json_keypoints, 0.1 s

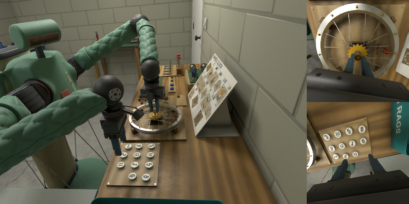R 582 -465 128, 0 0 -100, 1 -100 0, 62. L 666 -150 76, 1 0 -100, 97 -22 1, 20. Base. Camera 780 -947 559, -13 87 -48, 99 10 -8
{"right": {"points": [582.1, -464.9, 248.2, 581.4, -424.1, 128.2, 582.6, -506.0, 128.3]}, "left": {"points": [665.2, -150.8, 196.3, 685.3, -154.7, 76.4, 646.6, -145.8, 76.2]}, "base": [0.0, 0.0, 0.000]}

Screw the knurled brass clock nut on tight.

{"right": {"points": [582.1, -464.8, 248.2, 581.5, -424.0, 128.1, 582.6, -506.0, 128.2]}, "left": {"points": [664.5, -150.6, 185.7, 681.7, -153.9, 65.7, 648.7, -146.4, 65.6]}}
